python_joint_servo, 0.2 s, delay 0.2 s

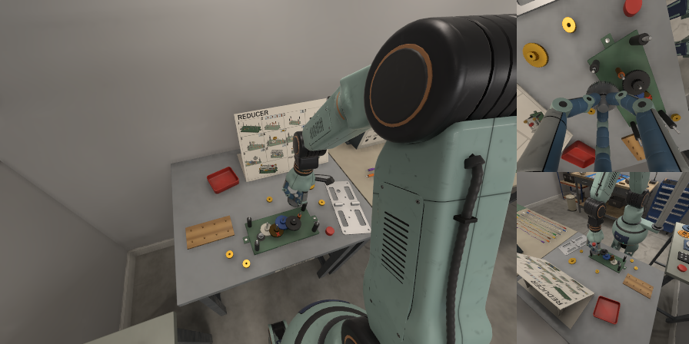R joints 1 23 119 0 34 -129, 419 -5 113, -1 0 -100, -62 79 0, 10, tips 0 -12 146, 11 7 146, -12 6 146. Torso joints 316. Base. Camera 45 197 715, 65 -11 -76, -17 -99 0
arm.servo_j([0.013, 0.396, 2.072, 0.003, 0.600, -2.249])
arm.gripper.move(0.010)
arm.move_thumb(0.000, -0.012, 0.146)
arm.move_index(0.011, 0.007, 0.146)
arm.move_middle(-0.012, 0.006, 0.146)
torso.move(0.316)
base.move(0.000, 0.000, 0.000)

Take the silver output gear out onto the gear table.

arm.servo_j([-0.017, 0.612, 1.844, 0.001, 0.610, -2.217])
arm.gripper.move(0.000)
arm.move_thumb(0.000, 0.003, 0.137)
arm.move_index(-0.006, -0.004, 0.134)
arm.move_middle(0.007, -0.005, 0.133)
